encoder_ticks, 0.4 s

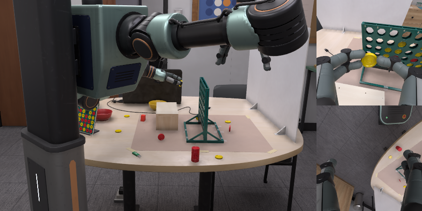R joints 32 96 133 -64 109 136, 305 -366 431, 0 0 -100, 0 100 0, 126, tips 0 -75 146, 12 74 147, -12 74 147. L joints 20 12 91 57 -56 45, 685 173 232, 73 -59 -34, -63 -78 -1, 22, tips 0 22 130, 12 -15 130, -12 -20 131. Torso joints 698. Base. Camera -533 -831 570, 69 66 -28, 69 -72 0
2410,3137,3561,1325,3290,3593,126,0,-75,146,12,74,147,-12,74,147,2280,2189,3087,2700,1412,2563,22,0,22,130,12,-15,130,-12,-20,131,698,0,0,2048

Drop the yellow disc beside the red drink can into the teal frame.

2410,3137,3560,1325,3291,3593,126,0,-75,146,12,74,147,-12,74,147,2354,2120,2982,2863,1465,2290,7,0,16,127,12,-13,129,-12,-14,129,698,0,0,2048
